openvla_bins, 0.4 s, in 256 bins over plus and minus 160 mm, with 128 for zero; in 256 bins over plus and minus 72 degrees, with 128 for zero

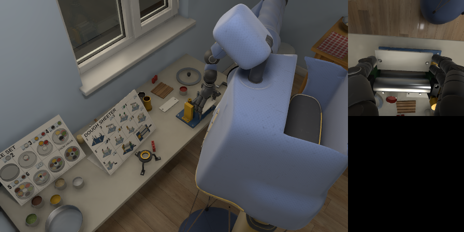R 204 -72 1913, -2 64 77, -67 56 -49, 139, tips 0 -87 176, 15 75 177, -15 75 177. Base. Camera 1523, 0 -64 -77

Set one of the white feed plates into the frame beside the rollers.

128 129 128 128 128 128 245 128 118 126 128 137 127 128 136 127 128 128 128
